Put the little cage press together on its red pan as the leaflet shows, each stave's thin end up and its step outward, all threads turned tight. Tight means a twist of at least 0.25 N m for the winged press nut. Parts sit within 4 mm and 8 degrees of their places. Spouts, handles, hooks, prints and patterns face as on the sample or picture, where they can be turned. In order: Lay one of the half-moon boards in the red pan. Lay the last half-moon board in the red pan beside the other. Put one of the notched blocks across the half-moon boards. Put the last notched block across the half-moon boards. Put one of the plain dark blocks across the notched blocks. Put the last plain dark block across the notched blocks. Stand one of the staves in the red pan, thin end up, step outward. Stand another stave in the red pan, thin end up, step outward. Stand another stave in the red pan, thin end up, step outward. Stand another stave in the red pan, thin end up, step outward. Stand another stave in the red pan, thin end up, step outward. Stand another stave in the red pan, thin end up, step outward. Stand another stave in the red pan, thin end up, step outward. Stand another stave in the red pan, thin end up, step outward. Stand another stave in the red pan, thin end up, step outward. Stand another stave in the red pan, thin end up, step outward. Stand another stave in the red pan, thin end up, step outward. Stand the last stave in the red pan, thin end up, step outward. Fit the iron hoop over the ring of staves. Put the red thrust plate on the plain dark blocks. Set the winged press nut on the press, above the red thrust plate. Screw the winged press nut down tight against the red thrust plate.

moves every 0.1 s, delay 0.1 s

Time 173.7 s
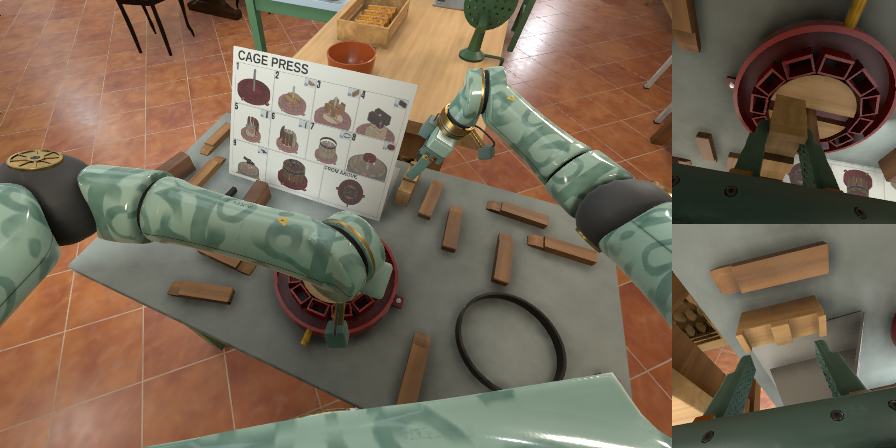C555 R545626378469594516455500411065e584572300 L503623304513594532408499540031e425560296

L498509503
L499503502500500500500
hold
hold
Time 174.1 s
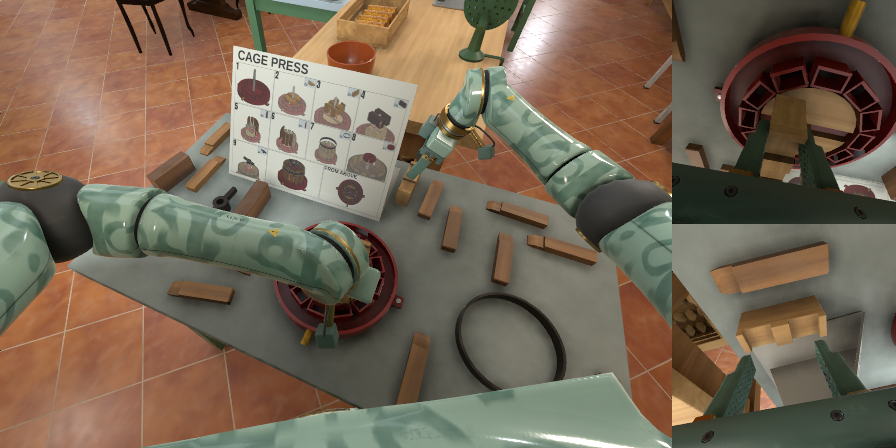C555 R545626378469594516455500411065e583572300 L502626305514594531408500540031e424562296

hold
R500502500500500500481 L499501502
R500506499 L499502504
R501511499 L498504505
R501515499 L497506506
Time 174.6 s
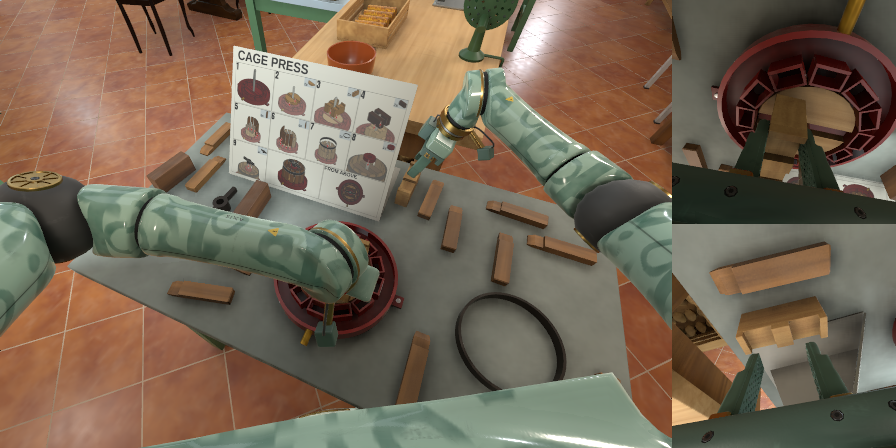C555 R545627378469594516455500411046e583572300 L502627306514594531408500540031e423562295

R501516499 L497507504
R500515499 L499507501
R500511499 L500506500
R500506499 L500505499
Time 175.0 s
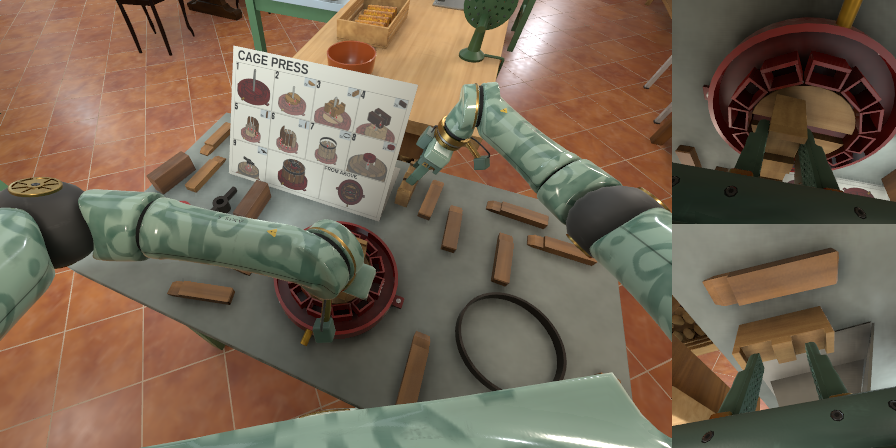C555 R545633377469594516455500411046e581574299 L501630308514594531408500540031e423563295

hold
R500500500
hold
hold
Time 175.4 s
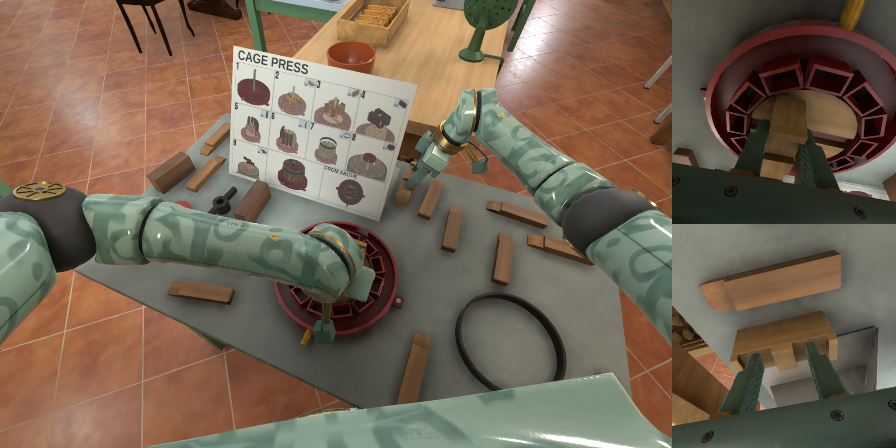C555 R545635377469594516455500411046e581575299 L501631308514594531408500540031e423564294

R500499499500499500460 L500500500500500500510
R500499499500499500460 L500500500500500500509
R500499500500500500469
R500500500
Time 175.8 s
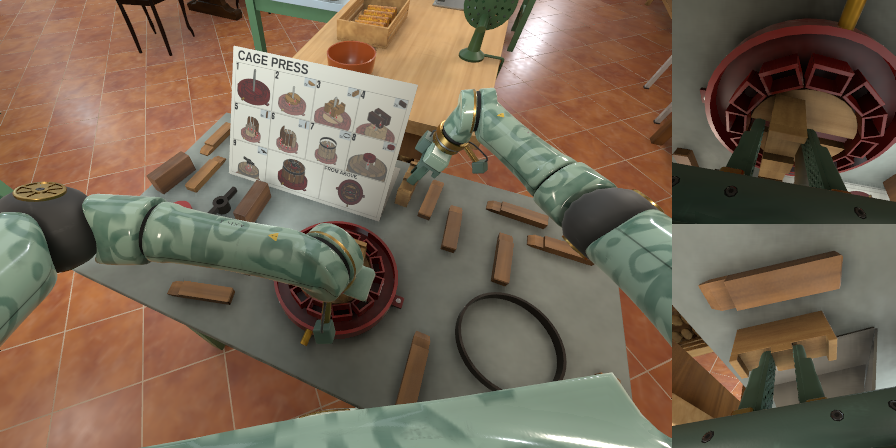C555 R545635377469594515456500410021e581575299 L501631308514594531408500540040e423564294

hold
L500499499
L500497499
R500499499 L500493499
R500498499 L499488499
R500494499 L498482498
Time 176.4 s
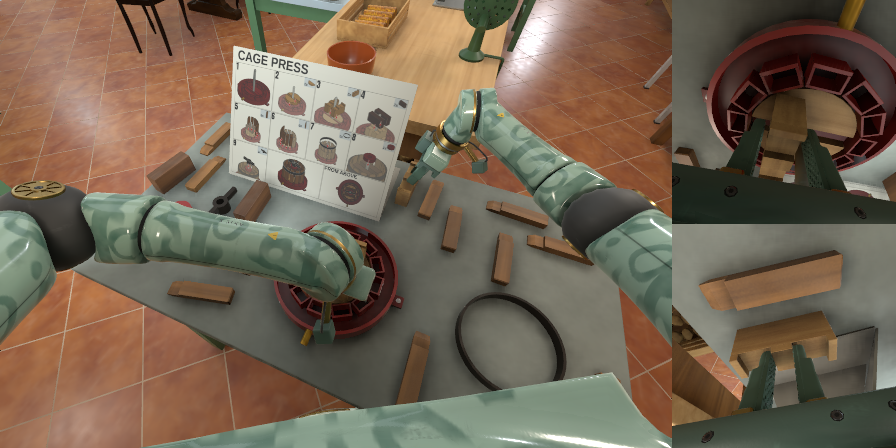C555 R545635377469594515455500411021e581575299 L501630308514594531408500540040e423564295

R501487499 L495477498501500500500
R503477496500499501500 L485477500502499501500
R504467492501497501500 L474480503502499502500
R505457485502491501500 L458483507502499503500
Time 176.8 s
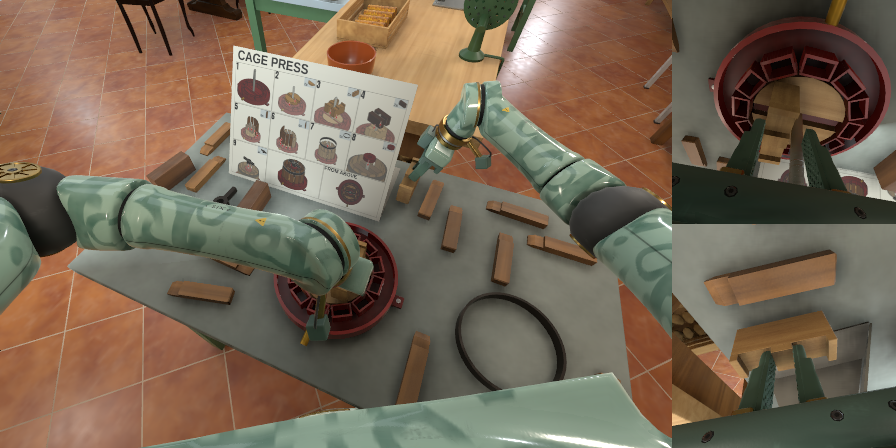C555 R546630377469594515456500410021e583574299 L498622307513594533408499540040e420558296

R504450479504483501500 L446486509503499503500
R500448473506475500500 L438488511503499503500
R496451471508468499500 L435490512503500503500
R490456470509464499500 L433491514503500504500
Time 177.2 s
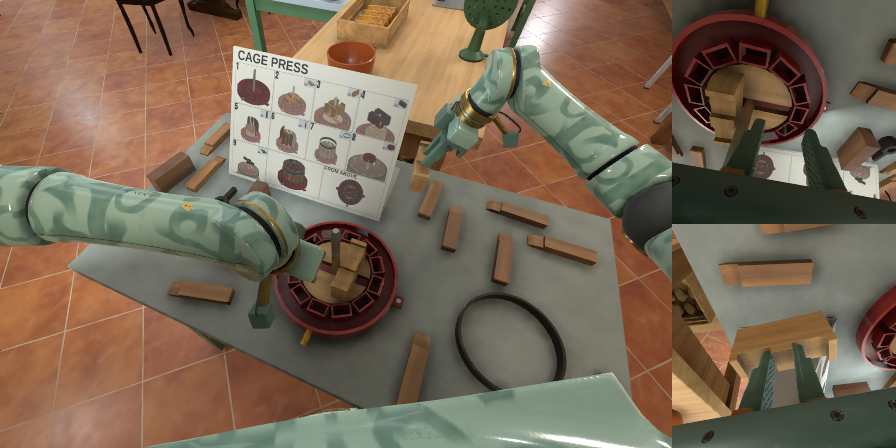C555 R547609367465593513481507402021e598566295 L475615312509593537408494538040e395551288

R486462470509463499500 L433492513503499504500
R481469471510463499500 L434492513502499503500e455485460
R478474472511463499500 L434493513503499503500
R474480473511464499500 L434493513503499503500
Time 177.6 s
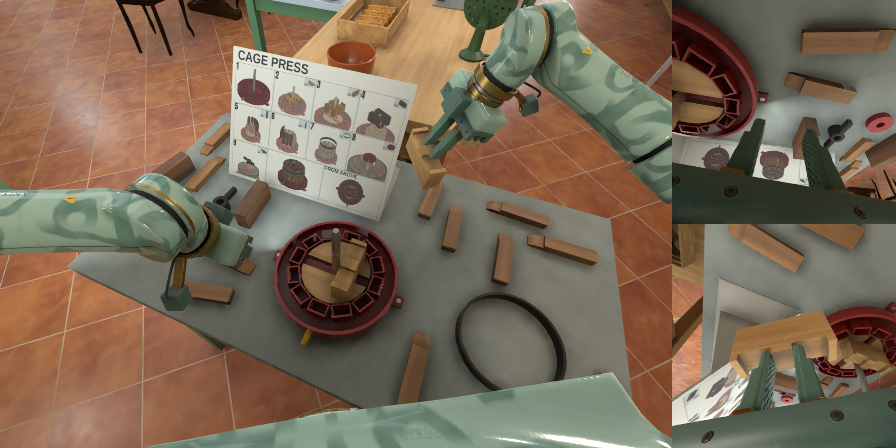C555 R540595356462592507532521408021e603559295 L447612319505591540408488538040e375545272

R472484474511464498500 L433493513503499503500
R470489475511464498500 L434493513503499503500
R469492476511464497500 L433494513503499504500
R469496478510466496500 L435495513503499504500
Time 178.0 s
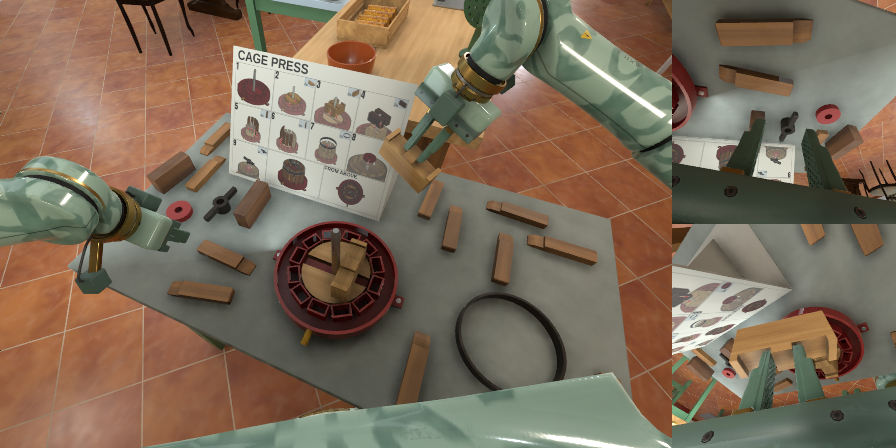C555 R530589347462593503570530435021e601556297 L423609324502590544408484536040e366543257

R471499481509469496500 L435494514503499503500
R476501485507475497500 L436495513503499503500
R484500490504484498500 L442495511503499504500
R493500494502492499500 L456496509
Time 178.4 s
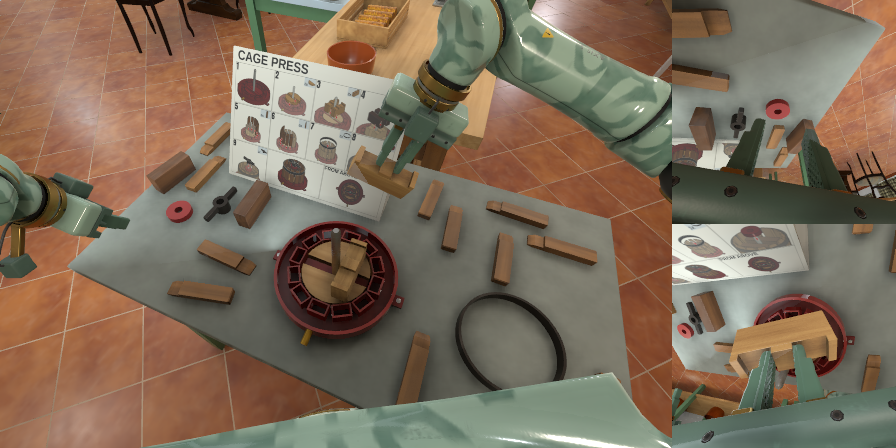C555 R518589339467594499592532475021e596554302 L396608330497588547409479534040e361541244

L470496506502500502500
L485498503
hold
R500499500
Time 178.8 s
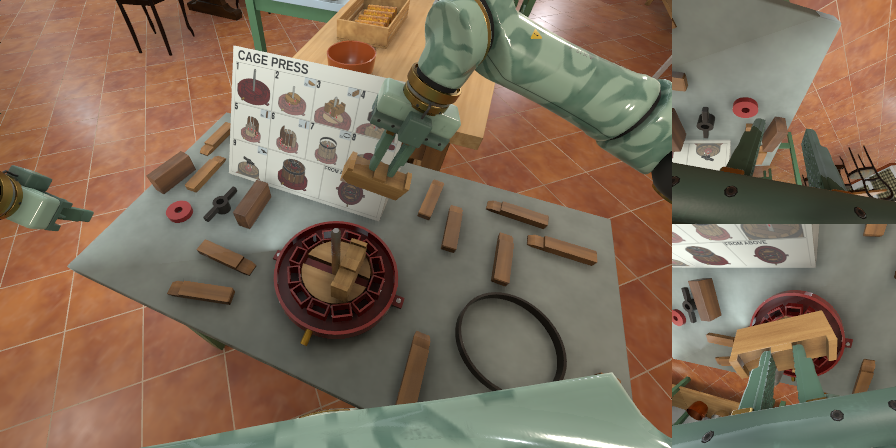C555 R516589338468595499593531483021e594553303 L382606333495587550409475534040e360540240

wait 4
L501499500
hold
hold
hold
B501502495
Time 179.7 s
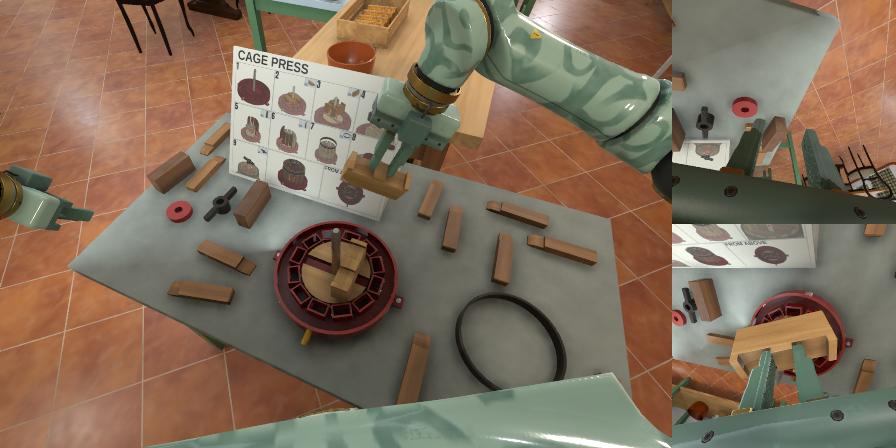C555 R516589338468595499593531482021e594553303 L382606333494587550409475533040e360540241

B504508482
B509517463
B513524447
B516528438
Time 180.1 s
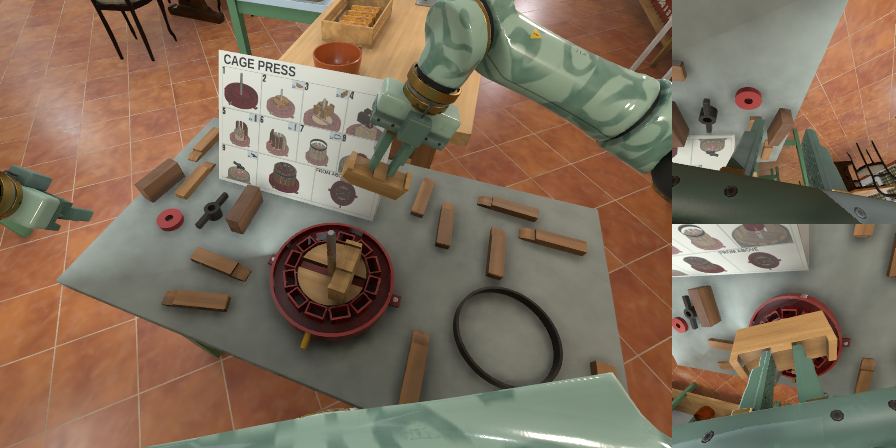C555 R516589338468595499593531483021e593553304 L382606334494586550409475533040e360540238

L500500500 B516528437
B514525444
B510519458
B506510477
